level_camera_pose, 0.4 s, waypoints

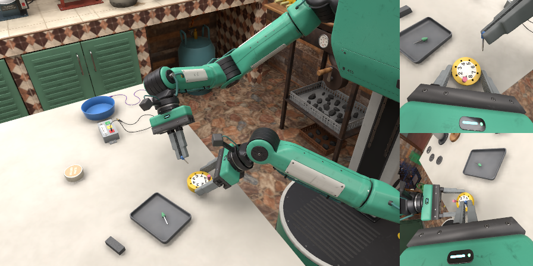R -76 602 670, 26 70 -67, -91 41 7, 7. L -23 669 634, -72 68 13, 18 0 98, 69. Camera 686, -3 62 78, 100 5 0
R481651417526570433409541507007 L494667408428568513518500598069

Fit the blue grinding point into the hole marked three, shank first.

R487653414522563426403510479004 L494667408428568513518500598065
